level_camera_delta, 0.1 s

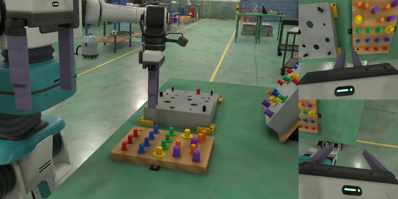R -176 168 586, 0 100 0, -27 0 -96, 128. L 21 316 1016, 0 100 1, -18 1 -98, 23. Base. Camera 413, 1 29 96, 100 -3 0

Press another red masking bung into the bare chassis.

R500500500500500500500 L475510455499507500500 B500500500
